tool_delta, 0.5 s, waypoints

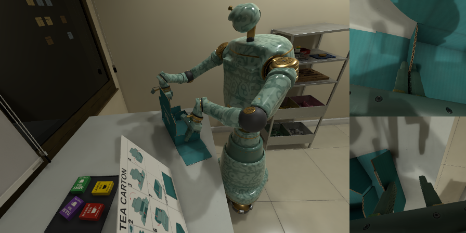R -116 570 1009, 2 100 -8, -29 8 95, 44. L -13 601 693, -47 87 -15, -30 1 95, 3. Base. Camera 631, -7 54 84, 99 13 0

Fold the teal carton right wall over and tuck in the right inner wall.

R500516544492500500501 L498502504500499501501 B500500500
